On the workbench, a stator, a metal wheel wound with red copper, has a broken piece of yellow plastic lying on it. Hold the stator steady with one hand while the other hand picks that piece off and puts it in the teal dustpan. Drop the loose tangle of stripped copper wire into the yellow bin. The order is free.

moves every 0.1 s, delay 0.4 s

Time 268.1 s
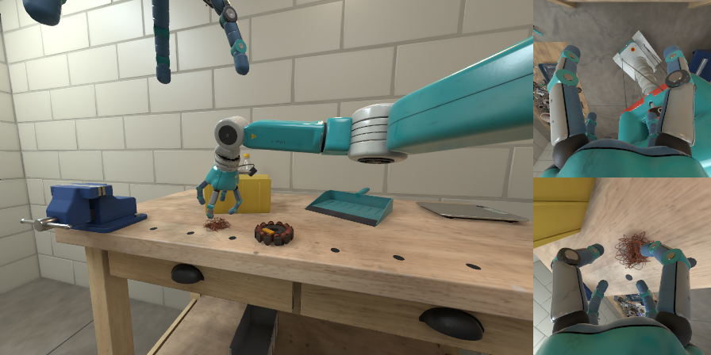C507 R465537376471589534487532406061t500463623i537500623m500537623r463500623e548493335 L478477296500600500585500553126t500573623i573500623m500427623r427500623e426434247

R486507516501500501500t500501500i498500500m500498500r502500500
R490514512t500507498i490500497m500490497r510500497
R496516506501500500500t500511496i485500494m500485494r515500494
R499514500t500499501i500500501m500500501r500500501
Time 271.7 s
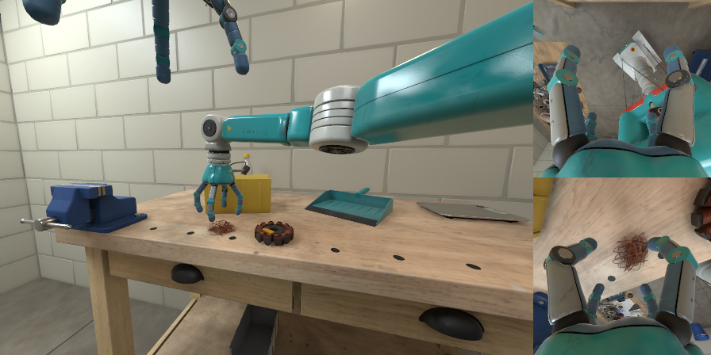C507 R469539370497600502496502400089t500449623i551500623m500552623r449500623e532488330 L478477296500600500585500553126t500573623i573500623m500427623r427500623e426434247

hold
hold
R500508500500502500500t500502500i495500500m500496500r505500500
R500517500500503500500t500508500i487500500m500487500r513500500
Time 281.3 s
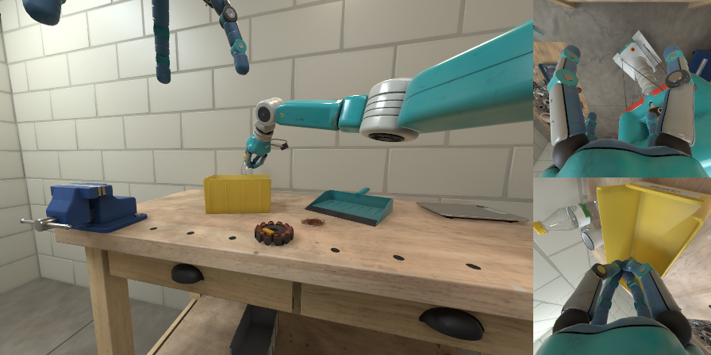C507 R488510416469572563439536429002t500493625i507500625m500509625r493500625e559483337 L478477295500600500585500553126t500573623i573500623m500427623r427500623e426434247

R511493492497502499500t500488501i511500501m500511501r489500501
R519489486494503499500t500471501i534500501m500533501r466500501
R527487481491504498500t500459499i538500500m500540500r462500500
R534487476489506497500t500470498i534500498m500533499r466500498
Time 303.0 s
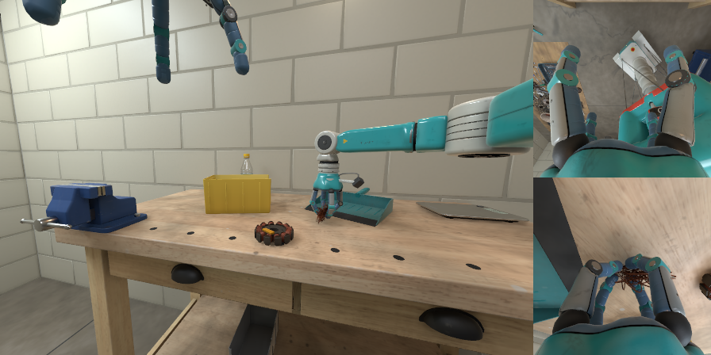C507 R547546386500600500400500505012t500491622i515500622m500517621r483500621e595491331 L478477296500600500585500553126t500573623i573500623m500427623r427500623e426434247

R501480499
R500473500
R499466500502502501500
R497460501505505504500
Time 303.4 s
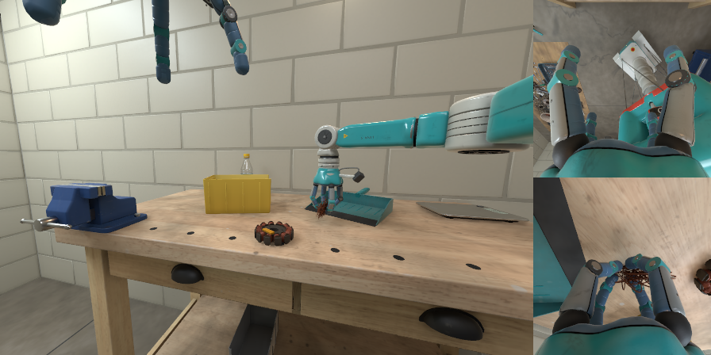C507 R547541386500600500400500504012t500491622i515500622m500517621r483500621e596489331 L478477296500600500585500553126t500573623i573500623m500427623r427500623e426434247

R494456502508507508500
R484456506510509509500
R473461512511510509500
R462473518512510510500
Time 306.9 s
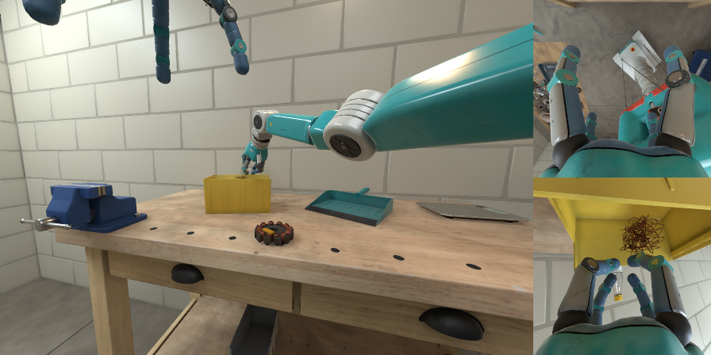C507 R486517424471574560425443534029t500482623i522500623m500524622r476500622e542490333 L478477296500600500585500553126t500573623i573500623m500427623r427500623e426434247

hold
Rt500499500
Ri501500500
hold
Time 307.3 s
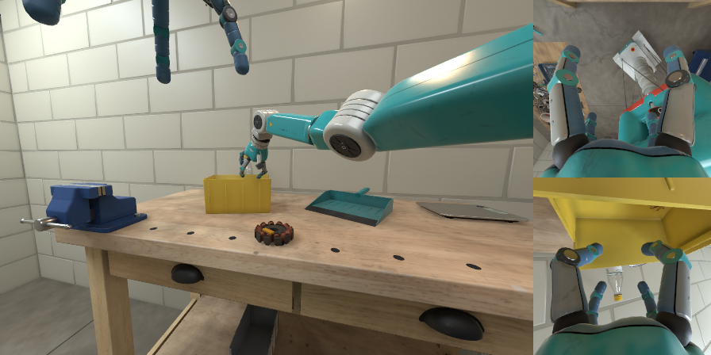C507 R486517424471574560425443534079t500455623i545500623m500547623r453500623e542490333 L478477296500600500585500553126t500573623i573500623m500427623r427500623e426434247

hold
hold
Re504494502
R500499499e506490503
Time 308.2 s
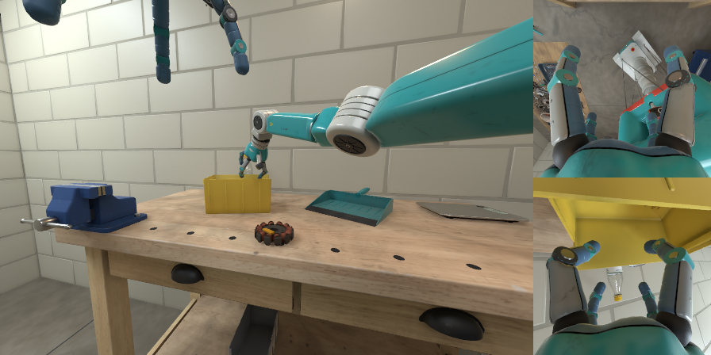C507 R486517424471574561425443534080t500454623i546500623m500547623r453500623e544486334 L478477295500600500585500553126t500573623i573500623m500427623r427500623e426434247

Re501489500
Re501491500
R500498499e500490500
R501499499e500490500
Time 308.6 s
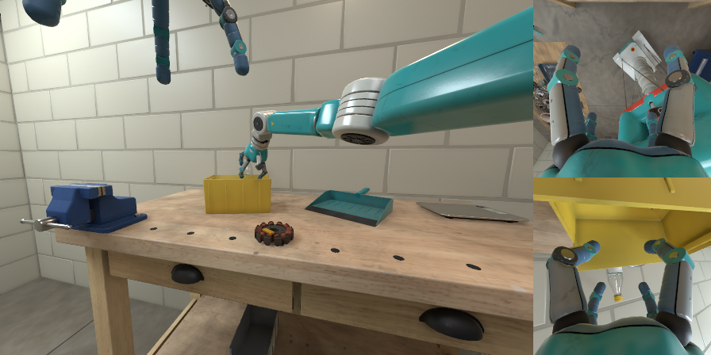C507 R486517424471574561425443534080t500454623i546500623m500547623r453500623e546482335 L478477296500600500585500553126t500573623i573500623m500427623r427500623e426434247

Re500490500
R501499499e498490499 Le499499499
Re498490498
R501500499e498493498
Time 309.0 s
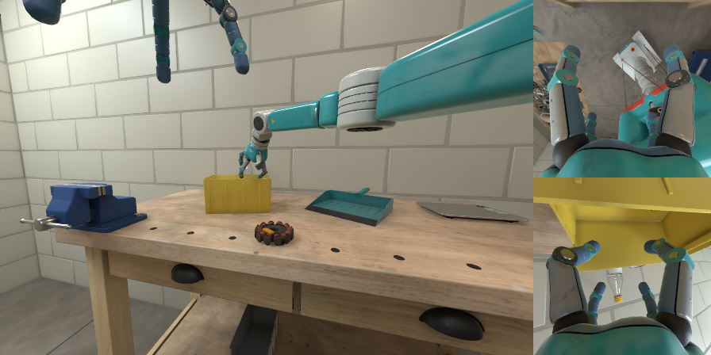C507 R486517424471574560425443534080t500454623i546500623m500547623r453500623e546477334 L478477295500600500585500553126t500573623i573500623m500427623r427500623e426434246

R501499499e497491498
Re496491498
Re494491498
R501499499e494493498
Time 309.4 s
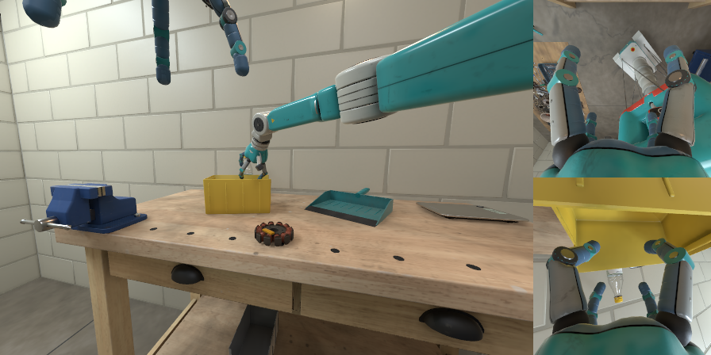C507 R486517424471574561425443534080t500454623i546500623m500547623r453500623e545473334 L478478295500600500585500553126t500573623i573500623m500427623r427500623e426434246

R502494496t500492500i508500500m500507500r493500500e498484497 L501502501502501499500t500495500i495500500m500505500r505500500
R504487488t500484500i516500500m500516500r484500500e506468495 L501507506505502497500
R509482479499500500500e508453490 L500512511508504496500t500495500i495500500m500505500r505500500
R515481469497499498500e508445483 L501519517512506494500t500496500i496500500m500504500r504500500
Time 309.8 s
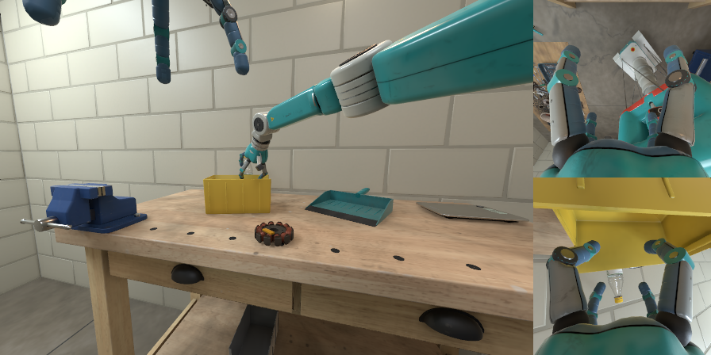C507 R485517424471574561425443534080t500454623i546500623m500547623r453500623e543469333 L478477295500600500585500553126t500573623i573500623m500427623r427500623e426434246

R518486461494498496500t500497500e512450481 L501525522515507492500t500497500i496500500m500504500r504500500
R518499452488495492500 L501529525517508490500t500498500i496500500m500504500r504500500
R517511445483492489500 L501530527519508490500t500497500i496500500m500504500r504500500
R516515442482491488500 L501532528519509490500i496500500m500504500r504500500
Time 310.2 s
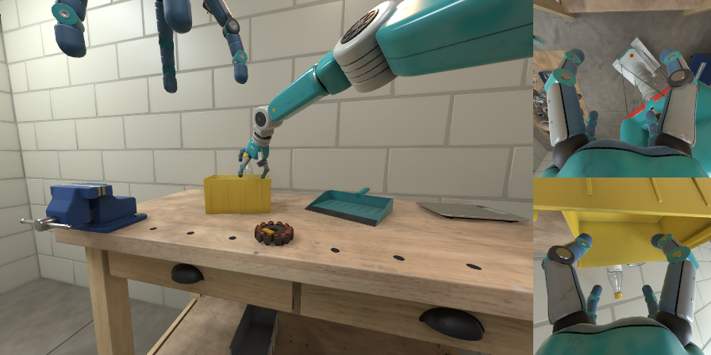C507 R488511418470574560425443534108t500439623i560500624m500561624r439500624e546450328 L478482300505599509587492548120t500567623i567500623m500433623r433500623e422437247

R515516442482491487500 L501532528519509489500t500497500i496500500m500504500r504500500
R514519445482490487500 L501531527519509489500t500497500i496500500m500504500r504500500
R512523449482491488500 L501532528520509490500t500497500i496500500m500504500r504500500
R511526457485492490500 L501532529520508490500t500497500i496500500m500504500r504500500
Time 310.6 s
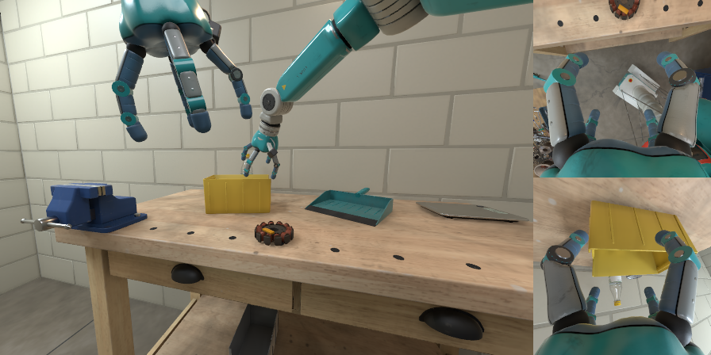C507 R495513396476587542416460536112t500437623i562500623m500563623r437500623e554437322 L479495312521592533589468532111t500563623i562500623m500438623r438500623e411448249

R509526466488494491500 L501530527518508490500t500497500i496500500m500504500r504500500
R507523474490495493500 L500528524516508491500t500497500i496500500m500504500r504500500
R505518481492496495500 L501523520514507492500t500496500i496500500m500504500r504500500
R503513487494497496500 L501518516512505493500t500496500i496500500m500504500r504500500
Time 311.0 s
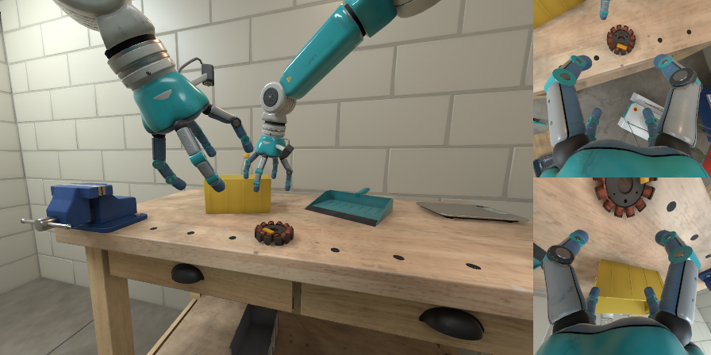C507 R502522373489598516406485532112t500437623i562500623m500563623r437500623e556436322 L480510326540574553586449507103t500559623i557500623m500443623r443500623e404464250

R502508492 L501513512509503495500t500496500i496500500m500504500r504500500
R501502496499499499500 L500509509506502497500t500497500i495500500m500505500r505500500
L500505506504501498500t500497500i495500500m500505500r505500500
L501502502502501499500t500497500i495500500m500505500r505500500
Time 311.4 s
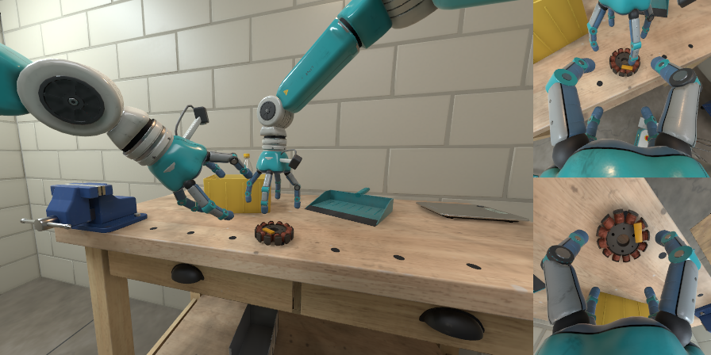C507 R505532362498600502404498526112t500437623i562500623m500563623r437500623e553439324 L480522336555555563578439485094t500555623i552500623m500448623r448500623e402481251

Lt500496500i495500500m500505500r505500500
Lt500496500i495500500m500505500r505500500
L500498499t500496500i495500500m500505500r505500500
Lt500496500i495500500m500505500r505500500
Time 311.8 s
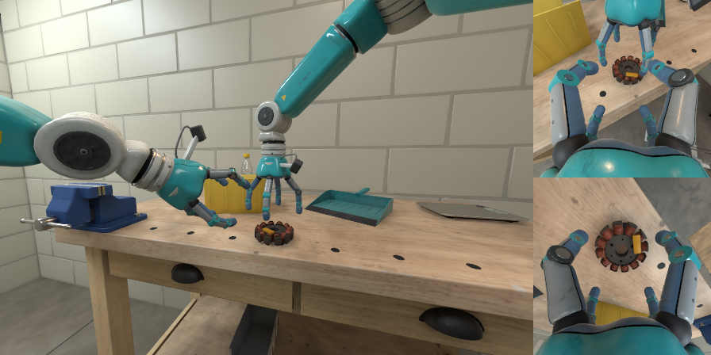C507 R505534361500600500403500525112t500437623i562500623m500563623r437500623e553440324 L480526340559547566575437477084t500551623i547500623m500453623r453500623e402486252

Lt500496500i495500500m500505500r505500500
Lt500495500i495500500m500505500r505500500
Lt500495500i495500500m500505500r505500500
L501497498t500495500i495500500m500505500r505500500
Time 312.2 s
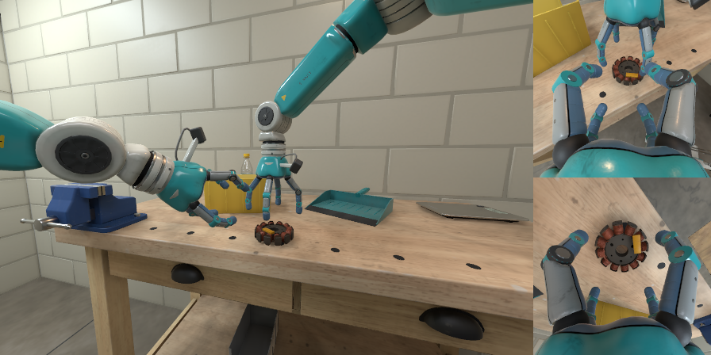C507 R505534361500600500403500525112t500437623i562500623m500563623r437500623e553440324 L480526340560547565574437477074t500546623i542500623m500458623r458500623e402485252

L502497498t500495500i494500500m500506500r506500500
Lt500495500i494500500m500506500r506500500
Lt500494500i494500500m500506500r506500500
Lt500494500i494500500m500506500r506500500
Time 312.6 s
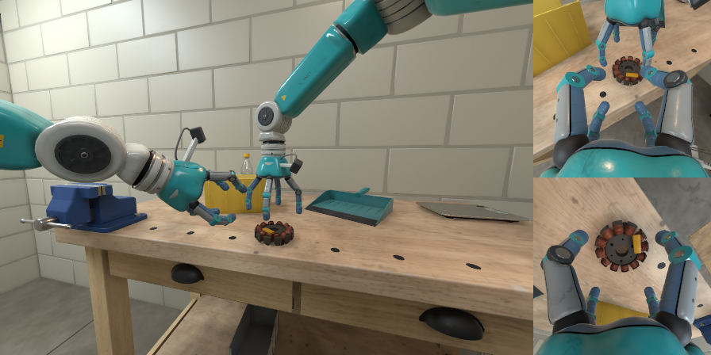C507 R505534361500600500403500525112t500437623i562500623m500563623r437500623e553440324 L480526340560547565574437477063t500540623i536500623m500464623r464500623e402485252

Lt500494500i494500500m500506500r506500500
Lt500494500i494500500m500506500r506500500
Lt500494500i494500500m500506500r506500500
Lt500494500i494500500m500506500r506500500
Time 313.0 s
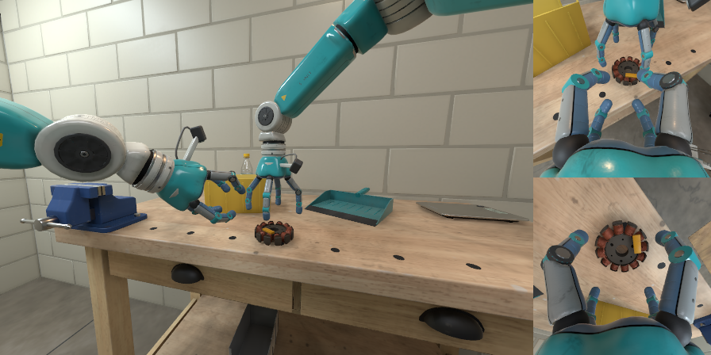C507 R505534361500600500403500525112t500437623i562500623m500563623r437500623e553440324 L480525340559547565574437477049t500533623i529500623m500471623r471500623e402485252

Lt500494500i494500500m500506500r506500500
Lt500494500i494500500m500506500r506500500
Lt500494500i494500500m500506500r506500500
Lt500494500i494500500m500506500r506500500
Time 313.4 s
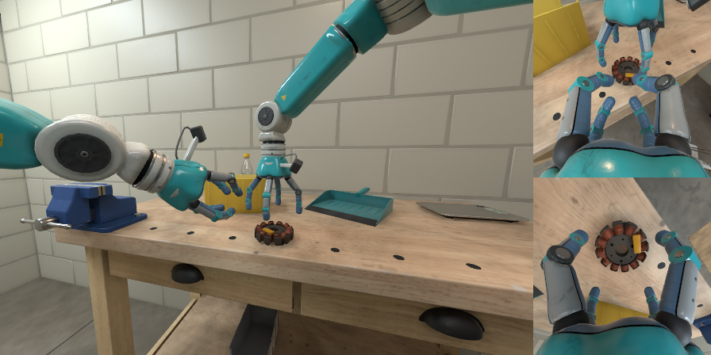C507 R505534361500600500403500525112t500437623i562500623m500563623r437500623e553440324 L481525340560547565574437477035t500526623i522500624m500478624r478500624e402485252

Lt500494499i494500499m500506499r506500499
Lt500494499i494500499m500506499r506500499
Lt500495500i494500500m500506500r506500500
Lt500496500i495500500m500505500r505500500
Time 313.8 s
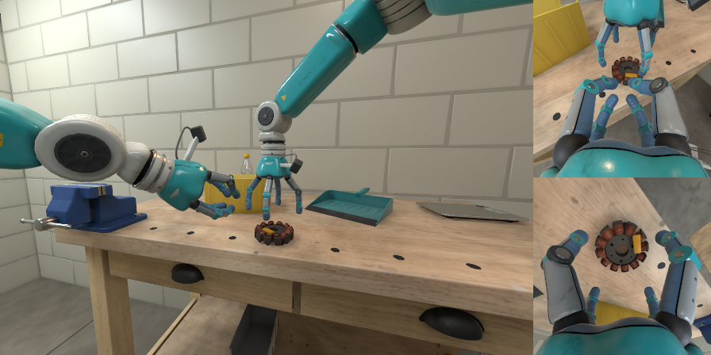C507 R505534361500600500403500525112t500437623i562500623m500563623r437500623e553440324 L481525340560547565574437477021t500518624i516500624m500484624r484500624e402485252

Lt500496500i495500500m500505500r505500500
Lt500495500i494500499m500506499r506500499
R501507498 Lt500495500i495500499r505500499
R502519496 Lt500494500
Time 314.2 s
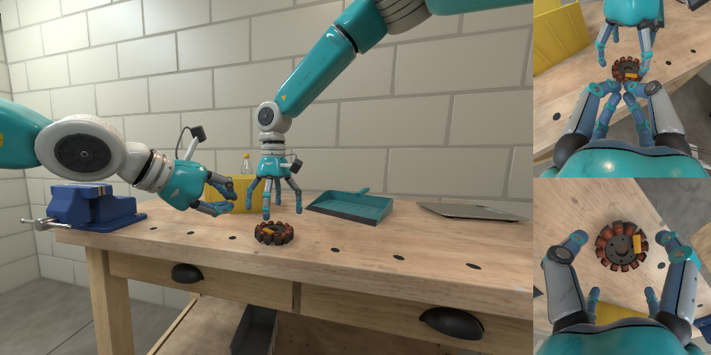C507 R505534361500600500403500525112t500437623i562500623m500563623r437500623e553440324 L481525340560547565574437477007t500511623i509500624m500491624r491500624e402485252

R502526496 Lt500497498i494500497m500507497r506500497
R501526497 Lt500494496i490500495m500510495r510500495
R501522498 Lm500510495
R501516499 Lt500494497
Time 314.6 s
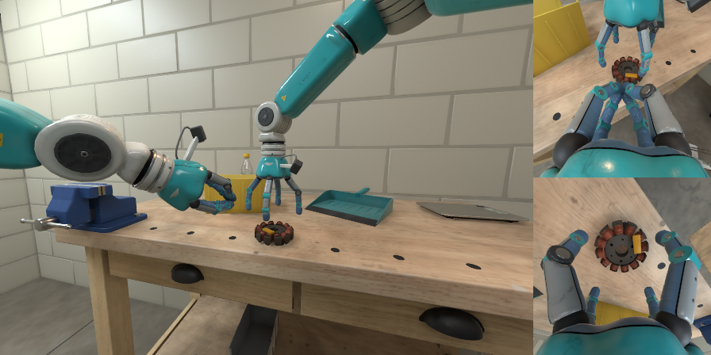C507 R505538360500600500403500525112t500437623i562500623m500563623r437500623e552441325 L481525340560547565574437477002t500508625i507500625m500492625r493500625e402485252

R501509499
hold
R500499499
hold
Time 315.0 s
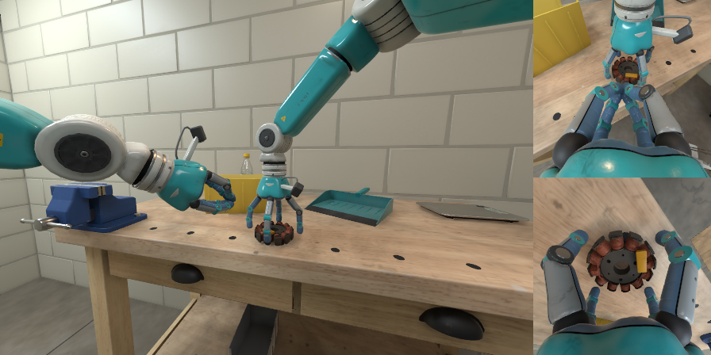C507 R505548360500600500403500525112t500437623i562500623m500563623r437500623e550447327 L481525340560547565574437477001t500507624i506500624m500493625r494500624e402485252

Rt500502500
Rt500506500i496500500m500495500r504500500 Lt500495497
Lm500509495
Ri496500500r504500500 Li492500495r508500495
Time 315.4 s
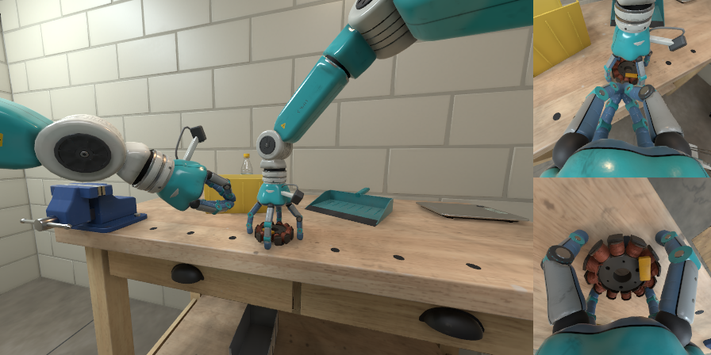C507 R505550360500600500403500525112t500437623i562500623m500563623r437500623e549447327 L481525340560547565574437477001t500507624i506500624m500493625r494500624e402485252

Ri496500500m500495500r504500500 Li492500496r508500496
Rt500501500i496500500m500495500r504500500
Rt500502500i496500500m500495500r504500500 Li492500496r508500496
Rt500503500i495500500m500495500r504500500 Lm500508496
Rt500503500i495500500m500495500r504500500
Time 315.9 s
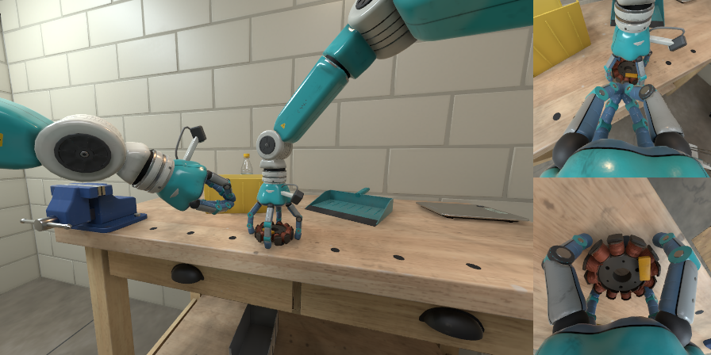C507 R505550360500600500403500525101t500443623i557500623m500557623r442500623e549447327 L481525340560547565574437477001t500508623i506500624m500493625r494500624e402485252

Rt500503500i495500500m500500499r504500500
R501499499t500503500i501500500m500501500r499500500
Rt500500501i498500500m500497500r502500500 Lr507500496
Rt500508500i486500500m500484500r514500500 Lt500496498i493500496
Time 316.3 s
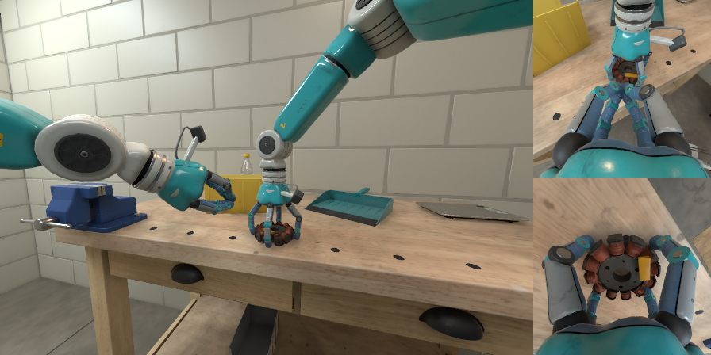C507 R505550360500600500403500525094t500446623i553500623m500553623r446500623e549447327 L480525340560547565574437477001t500508623i507500624m500493625r493500624e402485252

Rt500516499i474500497m500474498r526500498
Rt500520498i469500495m500469495r531500496
Lr507500496
Li493500496m500507496
hold
Ri471500495
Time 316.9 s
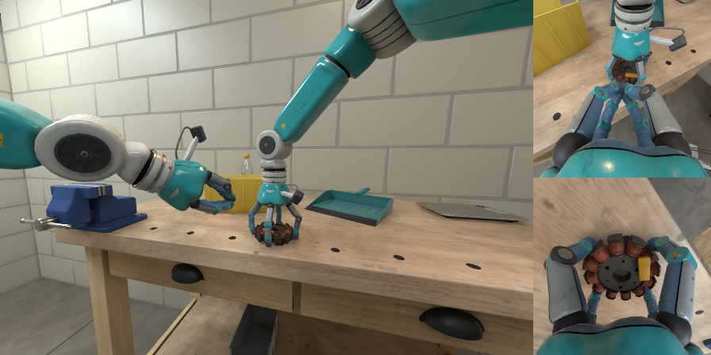C507 R506550360500600500403500525089t500448623i551500623m500551623r448500623e549447327 L481525340560547565574437477001t500508624i507500624m500493625r493500624e402485252

Lm500507496
R501495499
R501490499
R500487500500498501500 Lt500496497
R499489499500494501500 Li494500496r506500496
R500492499500490500500
R500494499500487500500e507503503 Lt500496498
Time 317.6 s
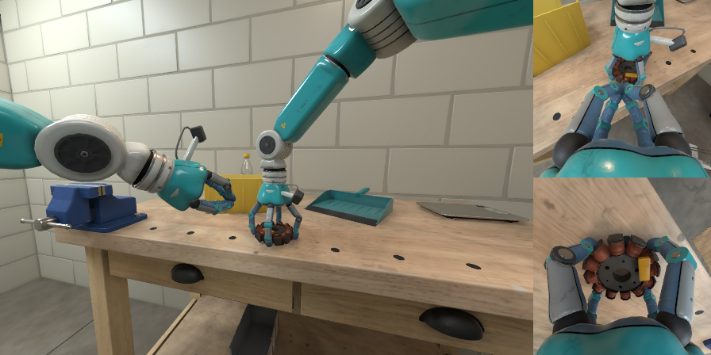C507 R506549359500600500403500525089t500448623i550500623m500551623r448500623e550446327 L481525340560547565574437477002t500508624i507500624m500493624r493500624e402485252

R500496499500484500500e512506505
R501497499500482500500e512509506
R501497500501482501500e513509506 Lm500506496
R500497499501482501500
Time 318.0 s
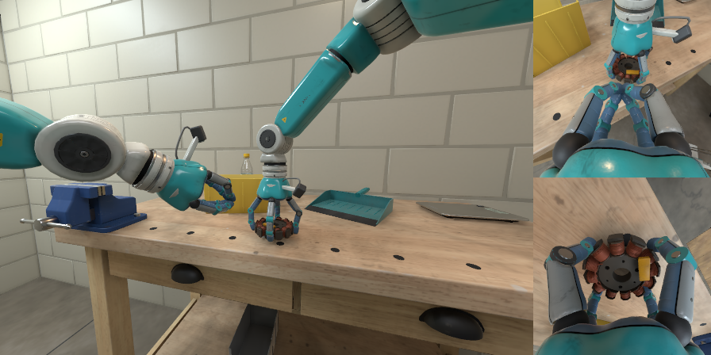C507 R506546359500600500401500514089t500448623i550500623m500551623r448500623e552446327 L480525340560547565574437477001t500508623i507500623m500493624r493500623e402485252

R500496499500481500500e509509505
R501496499500481500500e512512506
R501497500500482501500
R501497499500482500500
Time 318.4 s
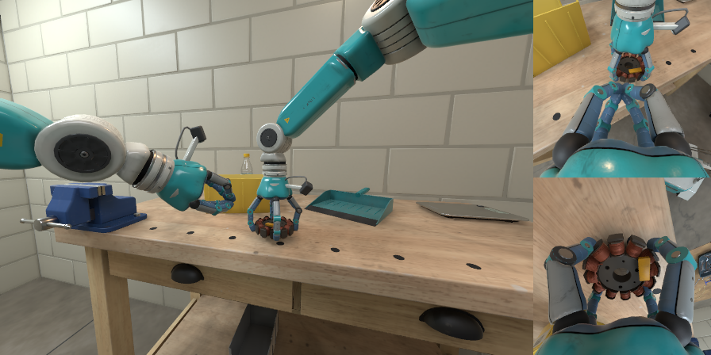C507 R506546360500600500401500487089t500448623i550500623m500551623r448500623e557449330 L480525340560547565574437477002t500508623i507500623m500493624r493500623e402485251

R500496498501482500500
R500497498501482501500 L500498499
R500497499500482501500 Li495500497r505500497
R500497499500481500500
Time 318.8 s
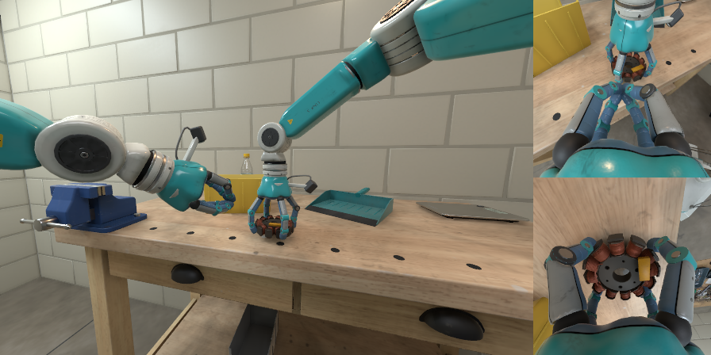C507 R506546360500600500409500459089t500448623i550500623m500551623r448500623e561453331 L481525340560547565574437477002t500508623i507500623m500493623r493500623e402485251

R500497499500481500500 Lm500506497
R501497499500482500500
R501497499500482500500
R500497499500482500500
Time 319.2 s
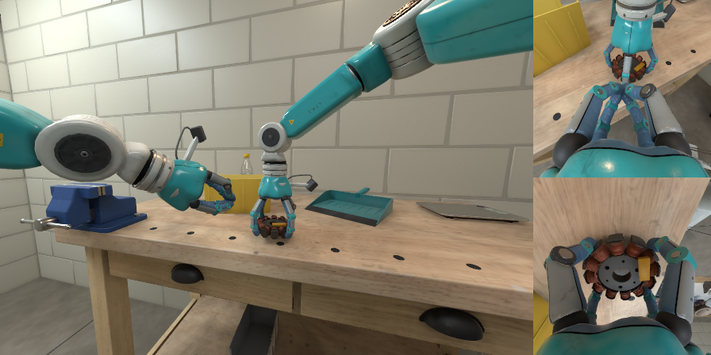C507 R506546360500600500424500435089t500448623i550500623m500551623r448500623e562455332 L481525340560547565574437477002t500508623i507500623m500493623r493500623e402485251

R500498499501482500500
R501498499501482501500
R501497498500482501500
R501497499500482500500
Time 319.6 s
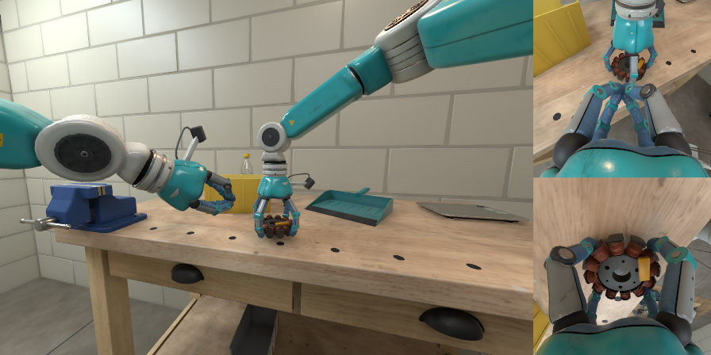C507 R506546359500600499446500416089t500448623i550500623m500551623r448500623e563456332 L480525340559547565574437477002t500508623i507500623m500493623r493500623e402485251

R500497499500481500500
R500497499500482500500
R501498499500482500500
R501498499501482501500 Lm500505497
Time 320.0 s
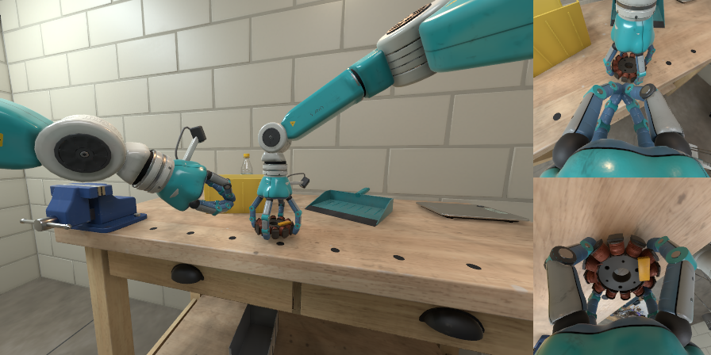C507 R506546359500600500471500404089t500448623i550500623m500551623r448500623e564457333 L481525340560547565574437477002t500508623i507500623m500493623r493500623e402485251

R500497499501483501500
R500498499500484500500e499500500
R500498499500486500500
R500498499500489500500
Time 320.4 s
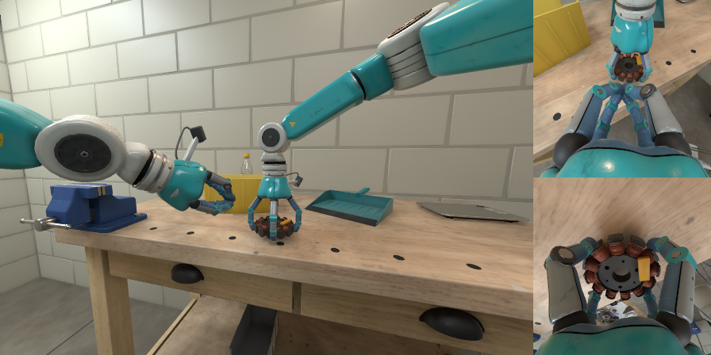C507 R506546359500600500499500400089t500448623i550500623m500551623r448500623e566459333 L480525340560547565574437477002t500508623i507500623m500493623r493500623e402485251

R501501499500493500500
R501505499
R500507499 Li495500497
R500505499 Lr505500497
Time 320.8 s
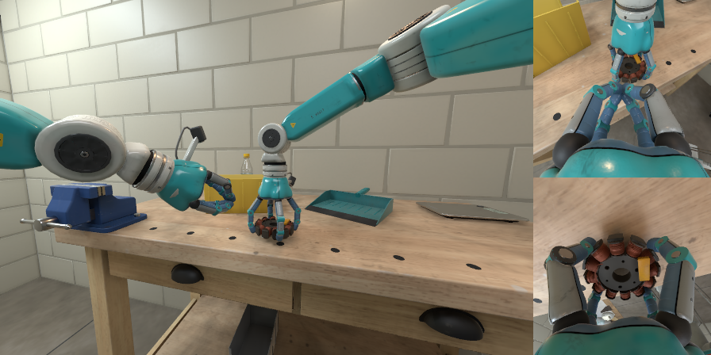C507 R506546359500600500522500403089t500448623i550500623m500551623r448500623e565459334 L480525340560547565574437477002t500508623i507500623m500492623r493500623e402485251

R501502499
hold
Ri471499495r530499495 Lt500499500i501500500m500499500r499500500
Ri471499495r530499495 Lt500498500m500499500
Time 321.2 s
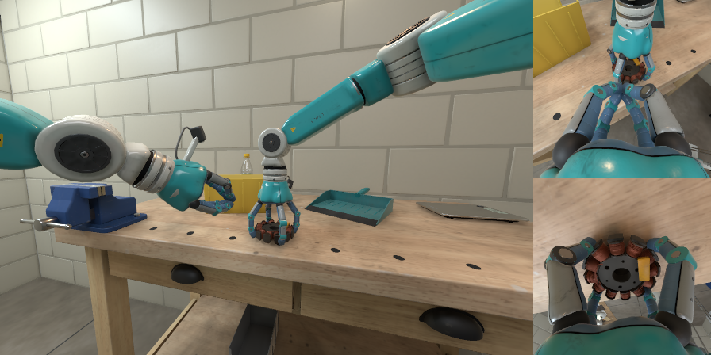C507 R506550359500600500527500404089t500448623i550500623m500551623r448500623e565461334 L480525340560547565574437477002t500508623i507500623m500492623r493500623e402485251

R501500499t500518499i475499497m500475497r525499497 Lm500501500
Rt500516499i482499499m500476497r521499499 Lt500497500m500501500
Rt500506502i497499502m500486502r503499502 Lt500497499m500502500
Rt500492503i522500499m500504504r479500499 Lm500503500
Rt500484501i534500493m500518501r467500493 Lt500498498i500500498m500502498r500500498
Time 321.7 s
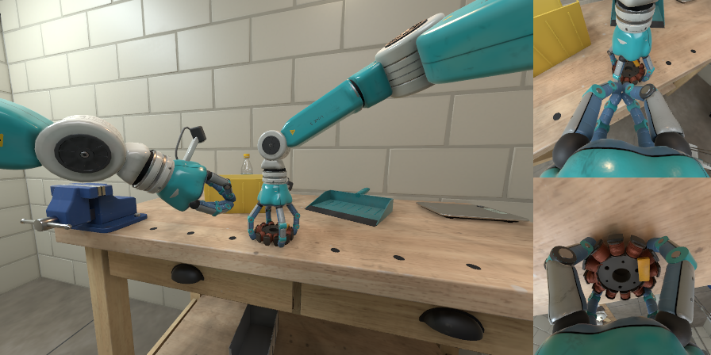C507 R506550359500600500526500404089t500448623i550500623m500551623r448500623e565461334 L480525340560547565574437477003t500508624i509500623m500491624r491500623e402485252

Rt500482498i540500485m500518499r462500485 Lt500496497i498500497m500504496r502500497
Ri523500489r480500490
Rt500493498i512500492m500510497r489500492
Rt500496498i506500495m500508497r493500494
Rt500498499i505500496m500503499 Lm500503499
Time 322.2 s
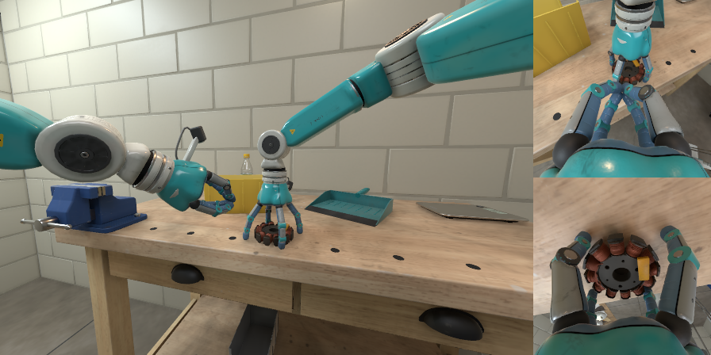C507 R506550360500600500526500404117t500434625i582500618m500564626r418500619e565461334 L480525340560547565574437477001t500507623i509500622m500493623r491500622e402485252

R501491499t500512500m500490500 L501499500
R501480499t500514501m500487501 L502500501
R501474499500503500500t500512500m500488500 L503501501m500504499
R502475499500508500500t500508500m500490500 L504502502
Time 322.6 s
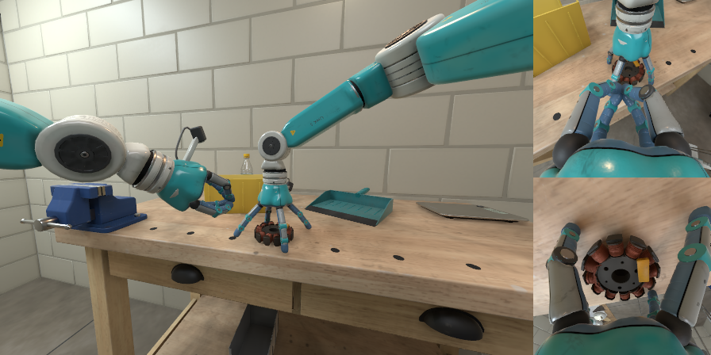C507 R506551359500600500526500404126t500427622i594500610m500574623r406500610e565462334 L480525340560547565574437477000t500506623i509500622m500493622r491500622e402485252

R503482499500515500500t500505500m500490500 L504503503
R503490499500522499500t500505500m500489500 L505503503
R503494499500526499500t500505500m500490500 L505503503m500503498
R502495499501527499500t500506500m500489498 L504503504
